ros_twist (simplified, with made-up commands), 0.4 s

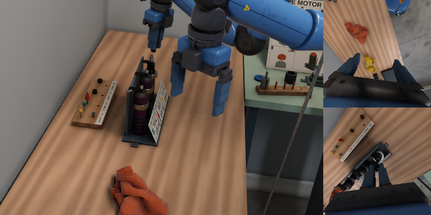R 177 -621 224, 2 -8 -100, -100 -2 -2, 15. L 625 -121 395, 0 0 -100, 0 100 0, 94. Base. Camera 1371 385 881, -68 -54 -50, -66 75 8

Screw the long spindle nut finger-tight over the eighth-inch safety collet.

right_twist: {linear: {x: -0.008, y: 0.012, z: -0.001}, angular: {x: -0.02, y: 0.01, z: 0.08}}
right_gripper: {position: 0.008}
left_twist: {linear: {x: 0.000, y: 0.000, z: 0.000}, angular: {x: 0.00, y: 0.00, z: 0.00}}
left_gripper: {position: 0.094}
cmd_vel: {linear: {x: 0.000, y: 0.000}, angular: {z: 0.000}}
